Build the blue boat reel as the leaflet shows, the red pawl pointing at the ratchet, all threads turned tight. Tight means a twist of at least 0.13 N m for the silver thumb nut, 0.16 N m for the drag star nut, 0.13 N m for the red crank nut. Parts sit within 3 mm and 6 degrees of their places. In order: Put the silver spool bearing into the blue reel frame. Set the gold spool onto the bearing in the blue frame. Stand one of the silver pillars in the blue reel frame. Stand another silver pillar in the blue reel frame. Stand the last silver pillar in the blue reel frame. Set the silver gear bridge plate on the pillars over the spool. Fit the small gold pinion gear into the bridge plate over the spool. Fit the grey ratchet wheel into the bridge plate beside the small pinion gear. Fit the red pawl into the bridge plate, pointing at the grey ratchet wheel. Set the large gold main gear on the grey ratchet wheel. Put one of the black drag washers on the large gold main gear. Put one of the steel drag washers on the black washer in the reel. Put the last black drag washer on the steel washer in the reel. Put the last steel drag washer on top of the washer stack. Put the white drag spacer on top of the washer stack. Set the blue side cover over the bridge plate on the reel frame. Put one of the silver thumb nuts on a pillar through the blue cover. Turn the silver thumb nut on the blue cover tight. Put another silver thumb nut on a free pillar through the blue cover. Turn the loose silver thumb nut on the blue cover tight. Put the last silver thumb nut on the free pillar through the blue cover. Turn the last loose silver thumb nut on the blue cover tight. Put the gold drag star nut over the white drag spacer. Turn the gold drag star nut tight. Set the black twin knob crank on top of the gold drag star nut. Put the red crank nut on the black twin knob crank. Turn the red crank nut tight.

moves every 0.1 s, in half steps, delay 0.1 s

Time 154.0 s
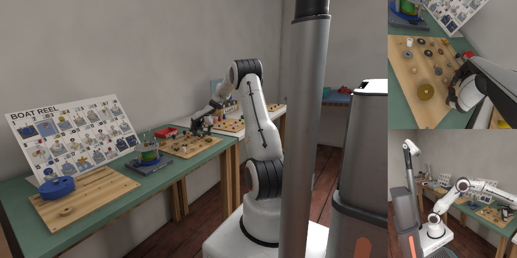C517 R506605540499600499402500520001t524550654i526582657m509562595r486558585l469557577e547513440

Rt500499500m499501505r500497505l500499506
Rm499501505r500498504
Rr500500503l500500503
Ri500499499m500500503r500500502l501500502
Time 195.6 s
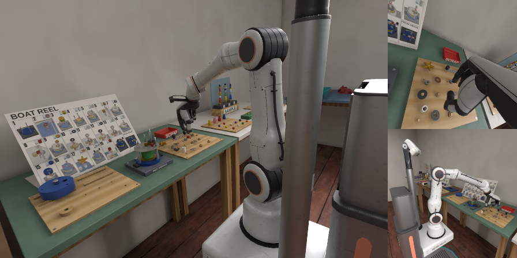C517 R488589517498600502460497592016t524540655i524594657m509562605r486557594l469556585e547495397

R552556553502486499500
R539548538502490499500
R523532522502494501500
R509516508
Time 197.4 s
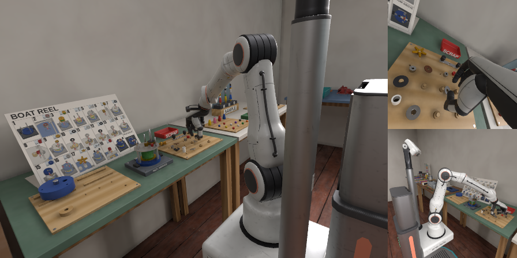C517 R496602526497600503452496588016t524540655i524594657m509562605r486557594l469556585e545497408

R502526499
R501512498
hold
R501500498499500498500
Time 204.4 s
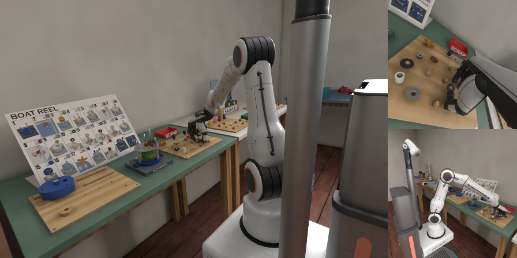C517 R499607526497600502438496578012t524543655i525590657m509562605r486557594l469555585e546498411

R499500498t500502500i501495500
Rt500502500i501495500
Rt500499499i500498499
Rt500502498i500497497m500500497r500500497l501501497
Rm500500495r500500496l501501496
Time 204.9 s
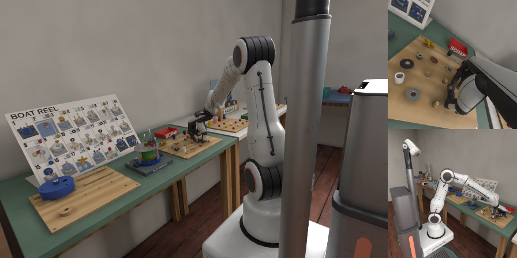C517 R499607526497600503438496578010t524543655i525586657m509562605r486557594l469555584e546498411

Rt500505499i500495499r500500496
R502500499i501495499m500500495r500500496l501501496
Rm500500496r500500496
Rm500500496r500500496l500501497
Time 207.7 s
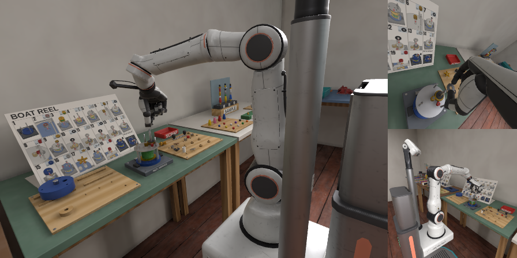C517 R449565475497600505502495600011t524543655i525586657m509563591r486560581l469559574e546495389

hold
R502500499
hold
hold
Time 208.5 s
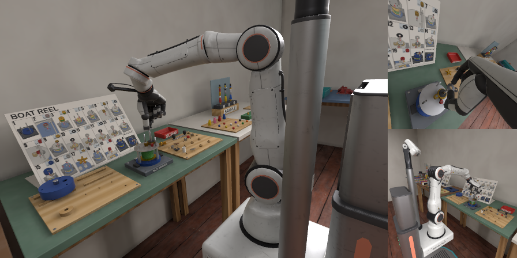C517 R448566474497600504503496600011t525543655i525586657m509563591r486560581l469559574e545495390

hold
R502498501
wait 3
R502502501504500499500
R504506501510500499500
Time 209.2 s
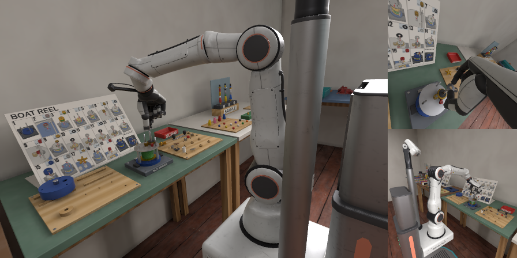C517 R448566475497600504503496600011t525543655i525586657m509563591r486560581l469559574e545495390

R502508499510500499500
R501508498
R502510499
R502512499
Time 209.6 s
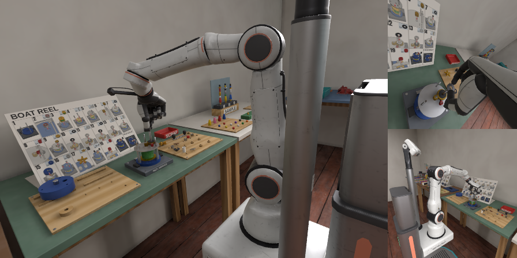C517 R449568475498600509502491600011t525543655i525586657m509563591r486560581l469559574e545495389

R502510499
R502510499
R502510501
R502508501
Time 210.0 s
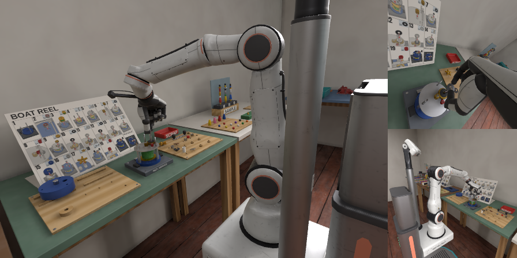C517 R449571475498600509502491600011t525543655i525586657m509563591r486560581l469559574e545495389

R502508499
R502510499
R502510499
R502510501
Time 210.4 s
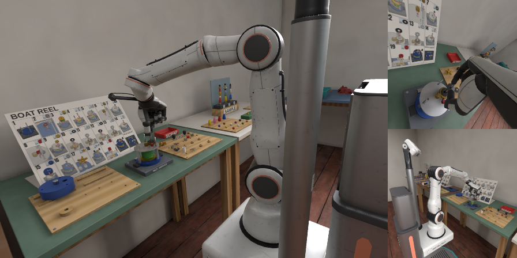C517 R449573475498600509503491600011t525543655i525586657m509563591r486560581l469559574e545495389

R501510502
R500510500
R502510499
R502510499
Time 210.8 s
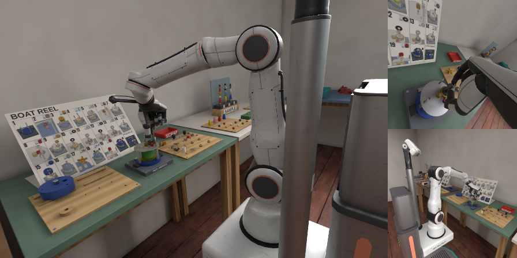C517 R449576475498600509502491600011t525543655i525586657m509563591r486560581l469559574e544495390

R502510501
R502510499
R502508499
R502510499
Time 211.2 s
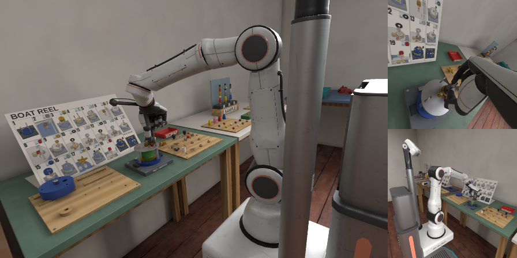C517 R449578475498600509503491600011t525543655i525586657m509563591r486560581l469559574e544495390

R502510501
R502510501
R502508499
R502510499
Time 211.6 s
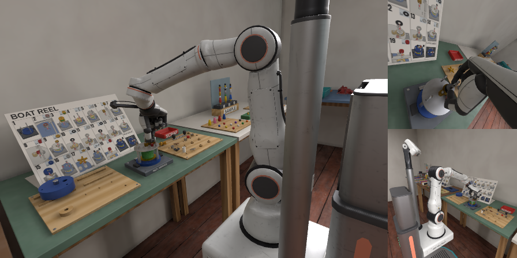C517 R449581475498600509503491600011t525543655i525586657m509563591r486560581l469559574e543495390

R502508499
hold
hold
Rt500504499i500497499
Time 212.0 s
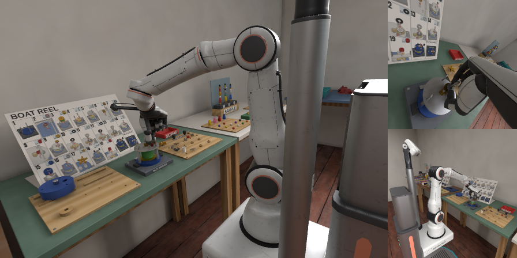C517 R449582475498600509502491600011t525543655i525586657m509563591r486560581l469559574e543495390

Rt500501500i500499500
Rt500499500i500501500
Rt500498500
Rt500497500i500502500
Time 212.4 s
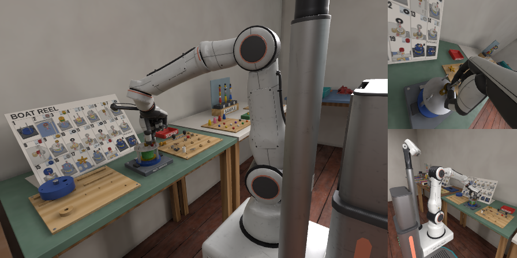C517 R449582475498600509503491600011t525543655i525587657m509563591r486560581l469559574e543495390

Rt500497500i500503500
Rt500497500
Rt500499500i500503500m500499502r500499502l500499502
R501496502t500502500m500499507l501497504
R501484502m500500509r500498509l501496505
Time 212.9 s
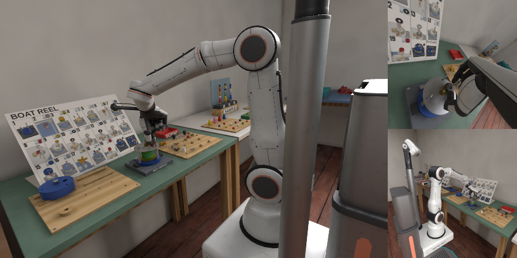C517 R449582475498600509502491600016t525540655i525591657m509562594r486559583l469557576e543495390

R502468499i499500499m500500509l501497504
R502446499m500500506l500500502
R502430499t499498500i499502500m500499504r500500503l501500503
R508434506i500503500r500500503
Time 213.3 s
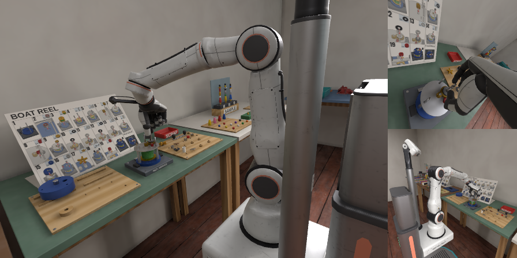C517 R449571475498600509503491600014t525541655i524592657m509562604r486557591l469555580e545495389

R517452514l501500503
R533480532498500499500m500500501
R547504546r500500501l500501502
R560532561496500499500
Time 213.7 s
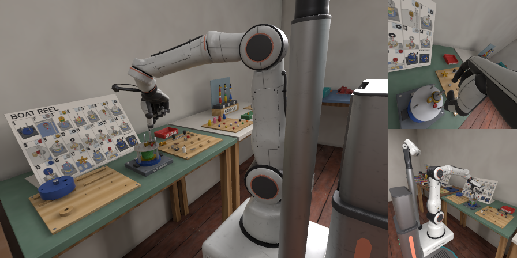C517 R455566482499600508502492600017t524539655i524594657m509561605r486557593l470555583e547495389

R565552564
R563570563498502499500
R559578555498502499500
R547588546
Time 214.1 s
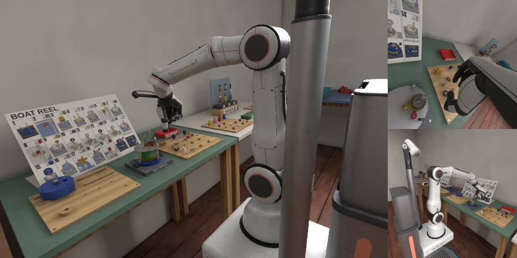C517 R468580494500600504503496600017t524539655i524594657m509561605r486557594l470555584e547495390

R538594537500500500500
R525580522
R514560511
R505530503
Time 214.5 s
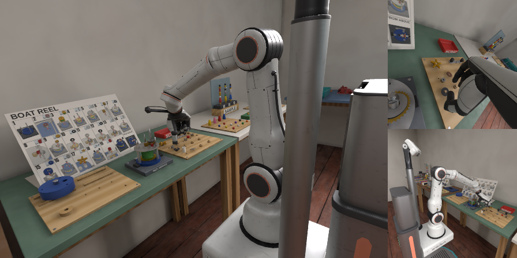C517 R474597500500600503502497600017t524539655i524594657m509561605r486557594l470555584e544495394

R501512498
hold
hold
hold
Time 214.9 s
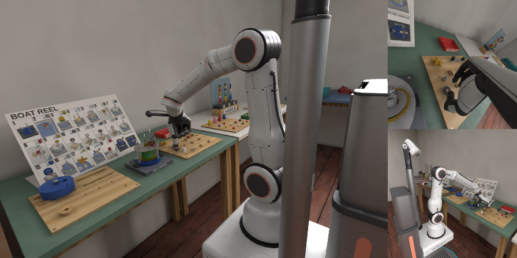C517 R474598500500600504503496600017t524539655i524594657m509561605r486557594l470555584e543495395

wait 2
R502514499
R501530498499500498500
R501536498
R500528500
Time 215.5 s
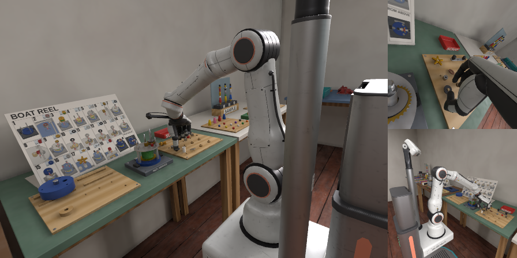C517 R474603500501600504503496600017t524539655i524594657m509561605r486557594l470555584e542496396

R502516499
R502504499
hold
Rt500503500i500497500
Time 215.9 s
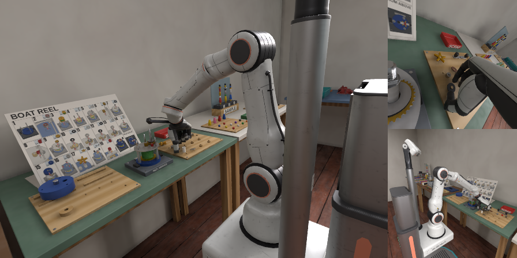C517 R474606500501600504503496600017t524540655i524594657m509561605r486557594l470555584e541496397

Rt500505500i500495500
Ri500495500
Rt500498500i500495500
Ri501495500
Rt500499499i500499499
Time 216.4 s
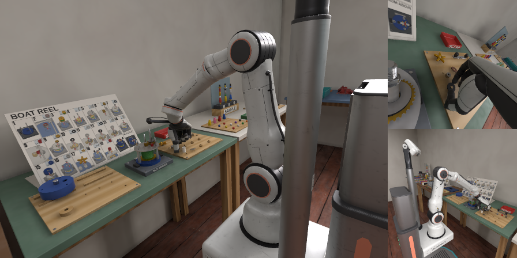C517 R474606500501600504503496600012t524542655i525588657m509561605r486557594l470555584e541496397

Rt500503499i500498499m500500498r500500498l500500499
Rt500504499i500498499m500499495r500500496l501500496
Rt501505499i501496499r500500496l501501496
Rm500500495r500500496l501501496
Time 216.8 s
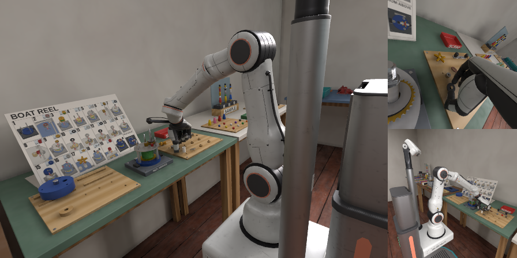C517 R474606500501600504503496600011t524542654i525587656m509561602r486557591l470555582e541496397

Rm500500495r500500496l501501496
Rr500500496
Rm500500496r500501496l500501497
R500498500
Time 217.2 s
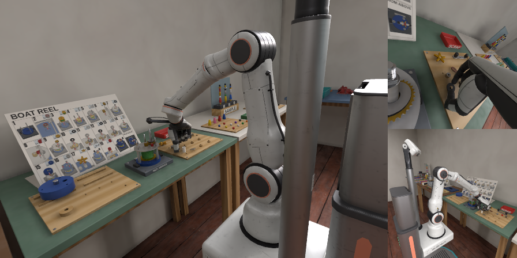C517 R474605500501600504503496600010t524542654i525587657m509561596r486557586l470557577e541496397

R500486500m500501497r499501497l500501498
R502472499
R499452498m500502498r499502498l500501498
R499438496
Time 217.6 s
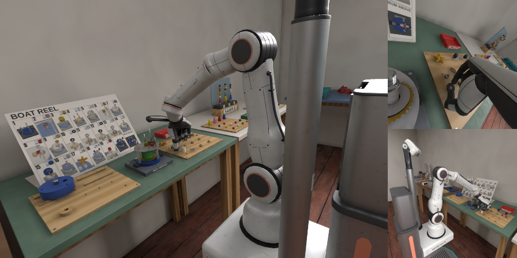C517 R474602500501600504503496600011t525542654i525587657m509562593r486558583l470558575e543495395

R490422488
R481412479
R467410468500500500500
R461420460
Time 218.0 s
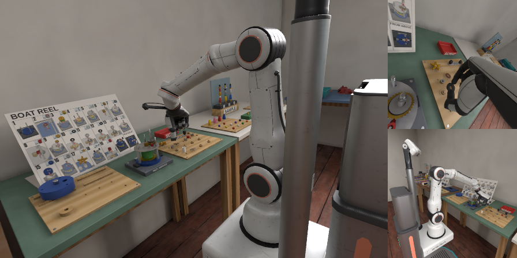C517 R471584496500600504503496600011t525543654i525587657m509563592r486560582l469559574e547495391

R452426452499500502500
R448432445
R445444441
R440454441
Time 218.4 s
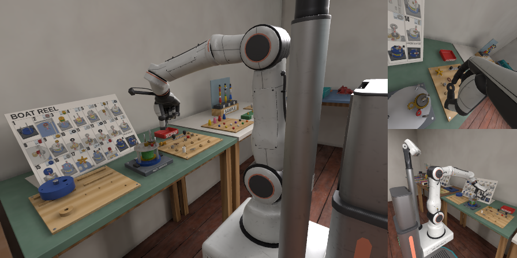C517 R460569486499600505503495600011t525543654i525587657m509563592r486560582l469559574e547495389

R446470447498498501500
R458490458499498502500
R475508474
R490518486
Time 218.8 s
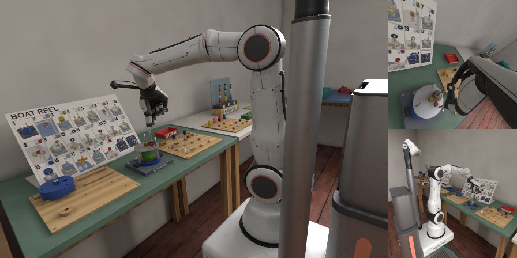C517 R449564476498600505503495600011t525543654i525587657m509563592r486560582l469559574e545495390

R499514496498500501500
hold
hold
hold
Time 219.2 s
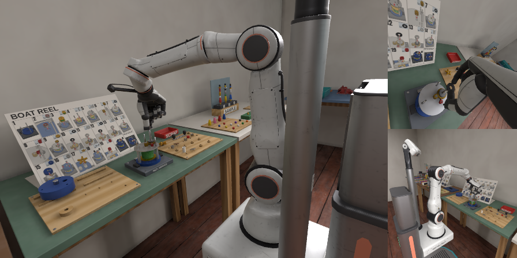C517 R449566475498600504503496600011t525543654i525587657m509563592r486560582l469559574e545495390

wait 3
R500502500
R500506500501500498500
R502510499
R502510499
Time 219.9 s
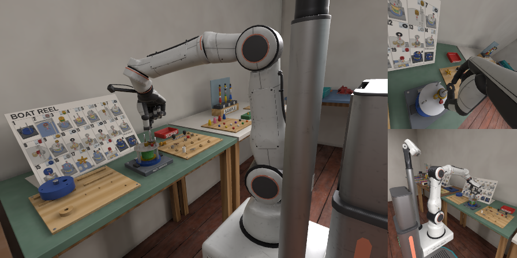C517 R448567475499600505502495600011t525543654i525587657m509563592r486560582l469559574e544495390

R502510501
R502510501
R502510499
R502510499
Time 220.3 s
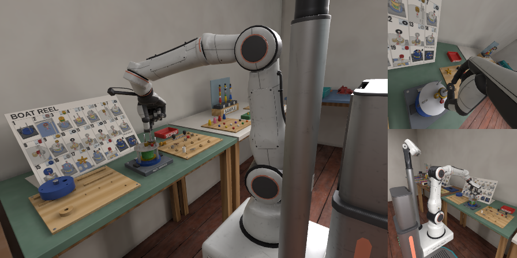C517 R449570475499600505503495600011t525543654i525587657m509563592r486560582l469559574e544495390

R502510499
R502510499
R500508500
R500508500
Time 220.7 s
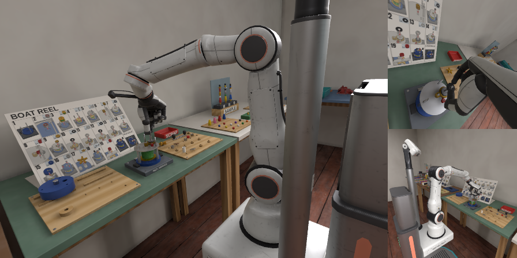C517 R449572475499600505503495600011t525543654i525587657m509563592r486560582l469559574e543495390

R502510499
R502510499
R502510499
R502510499
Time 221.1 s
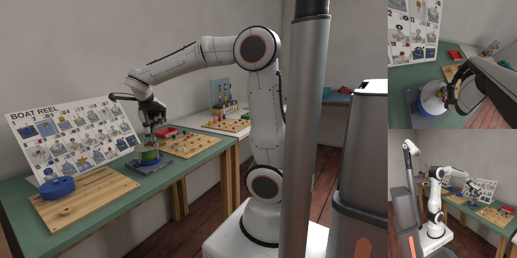C517 R448575475499600505502495600011t525543654i525587657m509563592r486560582l469559574e543495391

R502510499
R502510501
R502510501
R502510499
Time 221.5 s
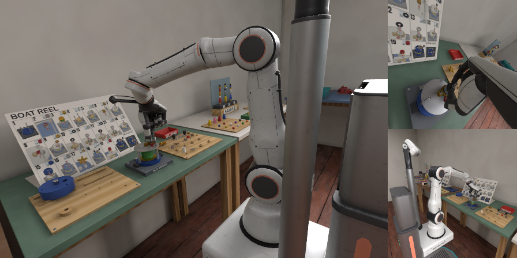C517 R449577475499600505502495600011t525543654i525587657m509563592r486560582l469559574e543495391

R502510499
R502510499
R502508499
R500508500
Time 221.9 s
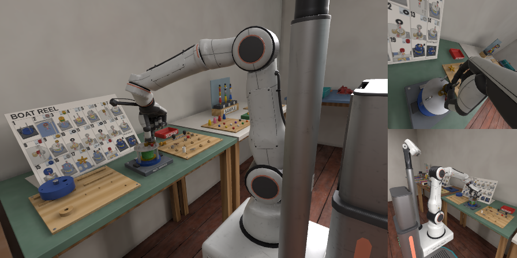C517 R449580475499600505503495600011t525543654i525587657m509563592r486560582l469559574e542495391

R500508500
hold
hold
hold
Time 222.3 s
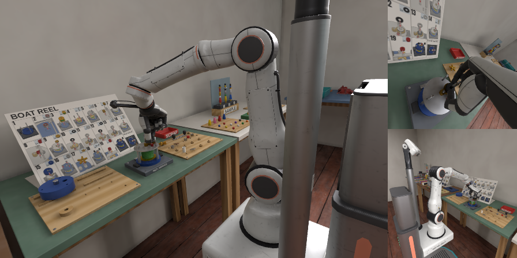C517 R448581475499600505503495600011t525543654i525587657m509563592r486560582l469559574e542495391

Rt500503499i501495497r500501499
Rt500502500i500498499
Rt500501500i500500501r500499500
Rt500499500i500501500r500499500
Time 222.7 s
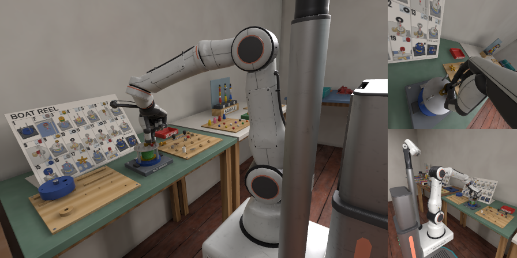C517 R448581475499600505503495600012t524542655i525587657m509563592r486560582l469559574e542495391

Rt500498500i500502500
Rt500497500i500503500
Rt500499500i499504500m500499505r500499503l501498503
Rt500501500m500499508r500499506l500498505
